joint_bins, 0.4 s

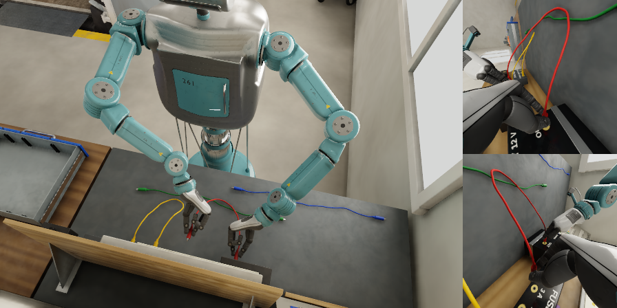R joints 94 0 -118 78 37 -34 5, 573 90 998, 77 -14 -62, -1 97 -23, 1, tips 16 34 125, 16 56 127, 6 45 64. L joints 72 53 -99 86 -44 7 51, 588 241 940, 79 1 -61, 2 100 5, 0, tips 15 -36 125, 16 -58 127, 6 -45 64. Torso joints 391. Base. Camera 840 281 1947, -51 -12 -85, -24 97 0

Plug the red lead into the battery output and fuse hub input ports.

128 128 128 128 128 128 128 0 128 128 128 128 128 128 128 128 128 126 126 131 124 129 131 126 0 129 127 128 128 128 128 128 128 128 128 128 128 128
